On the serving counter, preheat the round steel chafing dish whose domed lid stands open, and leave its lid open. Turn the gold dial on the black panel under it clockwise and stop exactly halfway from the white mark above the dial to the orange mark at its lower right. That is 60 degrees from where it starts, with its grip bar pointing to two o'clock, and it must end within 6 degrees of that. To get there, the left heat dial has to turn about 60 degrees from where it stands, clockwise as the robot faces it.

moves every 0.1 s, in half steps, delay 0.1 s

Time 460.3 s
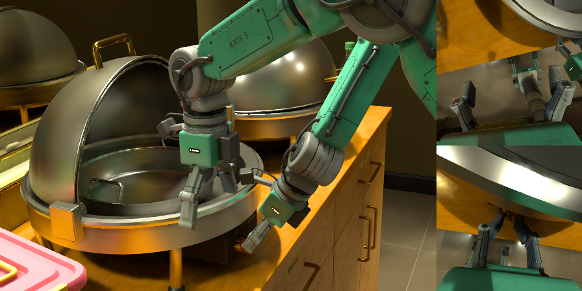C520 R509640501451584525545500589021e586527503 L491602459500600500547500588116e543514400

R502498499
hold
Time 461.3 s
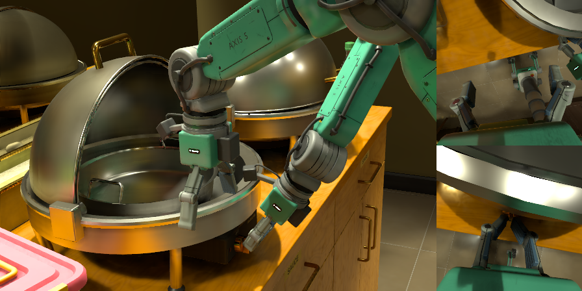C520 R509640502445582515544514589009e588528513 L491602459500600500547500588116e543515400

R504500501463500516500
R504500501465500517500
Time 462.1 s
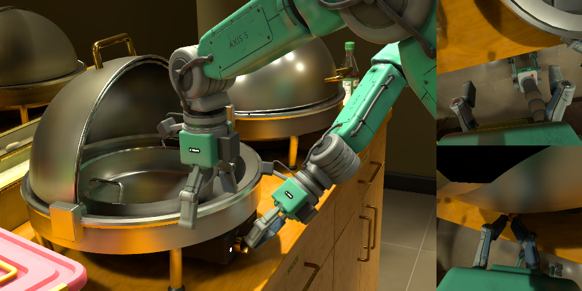C520 R509640503426563475533566567009e606564562 L491602460500600500547500588116e543514400

R503500497465500517500e555626537 Le493508506
R503500497471500514500e545610521
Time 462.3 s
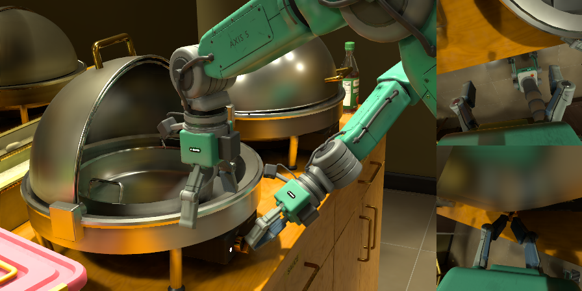C520 R509641503422554468529576558009e613578569 L491602460500600500547500588116e543514400

R503498497480500509500e534578512
R503498497489498505500
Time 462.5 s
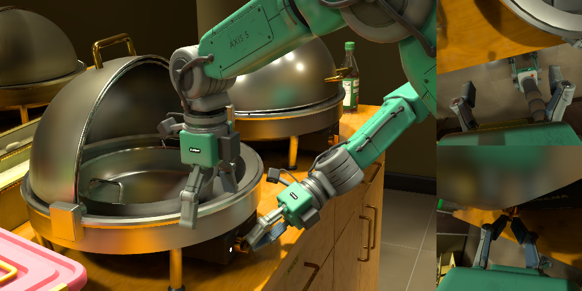C520 R509641503419545462524584549009e618590571 L491602460500600500547500588116e543514400

R503498497
hold
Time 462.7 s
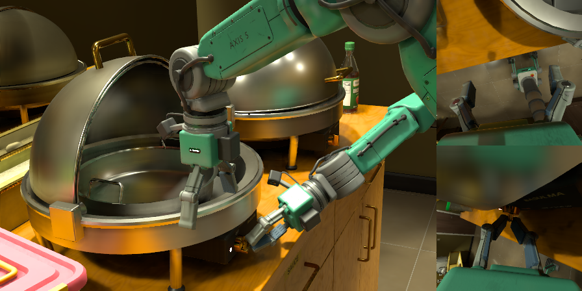C520 R509641503418541460522587545009e620595572 L491602460500600500547500588116e543515400

hold
R503498497499500498512
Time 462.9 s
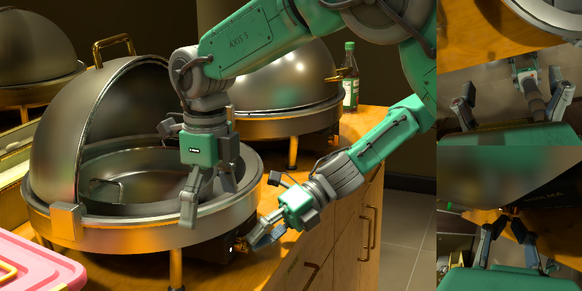C520 R509641503418541460522587545009e621595572 L491602460500600500547500588116e543514400

hold
hold
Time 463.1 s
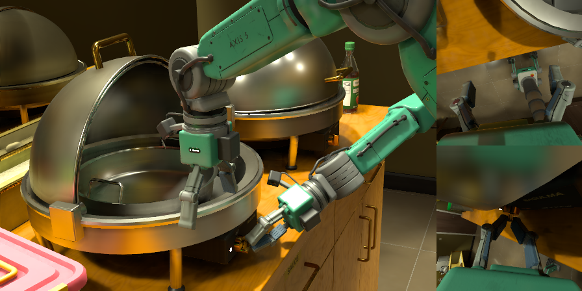C520 R509641503418541459522587544009e621595572 L491602460500600500547500588116e543514400

hold
R503496495
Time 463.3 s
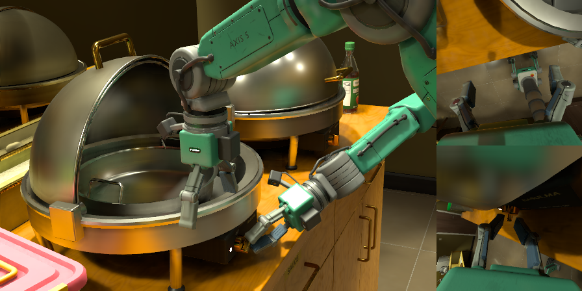C520 R510641504419542460522587544021e621595572 L491602460500600500547500588116e543515400

R515490500e511506503
R529480507502500499514e530506511
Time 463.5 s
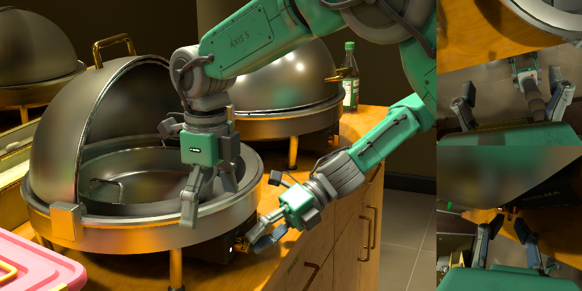C520 R510641504419542459522587544021e621595572 L491602460500600500547500588116e543515400

R549466512e548498518
R561454511501500502540
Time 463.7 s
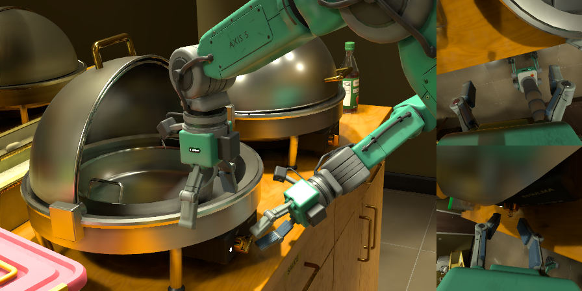C520 R514639505419542460523586545035e624595573 L491602460500600500547500588116e543514400

R563448504500500500540
R554446494500500500540
